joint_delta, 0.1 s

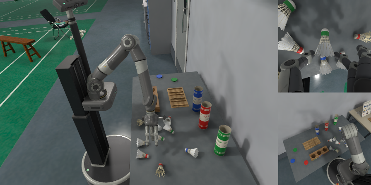R joints -18 43 -38 127 41 18 30, 470 -182 87, 5 -25 -97, 1 -97 26, 59, tips 0 -43 176, 30 106 171, 0 39 178, -30 106 170. Torso joints 777. Base. Camera 580 -1069 1133, -16 79 -59, 99 12 -9

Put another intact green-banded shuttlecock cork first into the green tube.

R398534406447360591559485t500504500i500499501m500493499r500499500 B500500500
